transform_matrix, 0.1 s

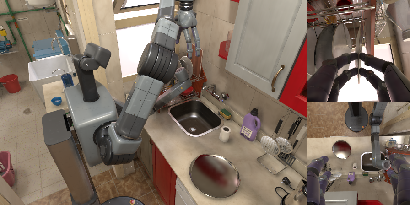R 534 42 783, 0 0 -100, 0 100 0, 151, tips 22 -87 176, 22 87 176, -22 87 176, -22 -87 176. L 681 476 384, 3 90 -42, -99 9 12, 0, tips 22 8 176, 22 -8 175, -22 -9 175, -22 8 175. Camera -29 -740 1184, 36 71 -61, 89 -46 -2
right matrix: -1.000 0.001 0.000 0.534 0.001 1.000 0.001 0.042 0.000 0.001 -1.000 0.783; gripper: 0.151; thumb: 0.022 -0.087 0.176; index: 0.022 0.087 0.176; middle: -0.022 0.087 0.176; ring: -0.022 -0.087 0.176
left matrix: -0.147 -0.989 0.026 0.681 -0.417 0.086 0.905 0.476 -0.897 0.123 -0.425 0.384; gripper: 0.000; thumb: 0.022 0.008 0.176; index: 0.022 -0.008 0.175; middle: -0.022 -0.009 0.175; ring: -0.022 0.008 0.175

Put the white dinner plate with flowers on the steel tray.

right matrix: -1.000 0.001 0.000 0.533 0.001 1.000 0.001 0.042 0.000 0.001 -1.000 0.783
left matrix: -0.153 -0.988 0.035 0.683 -0.335 0.085 0.938 0.461 -0.930 0.131 -0.344 0.398; thumb: 0.022 -0.015 0.163; index: 0.022 0.022 0.157; middle: -0.022 0.022 0.158; ring: -0.022 -0.022 0.157
